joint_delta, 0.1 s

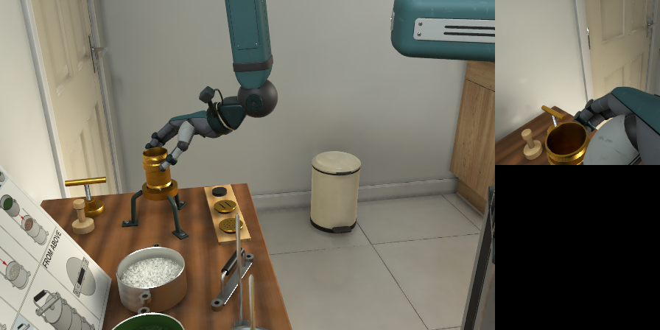R joints -11 74 112 -64 62, 578 139 993, 42 62 -66, 83 -56 0, 47, tips 15 15 124, 24 76 125, 6 77 125. Torso joints 935. Base. Camera 61 868 1371, 37 -83 -41, -92 -39 -3

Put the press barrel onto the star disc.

R500509495493500486t502519497i499490499m500491498 B500500500
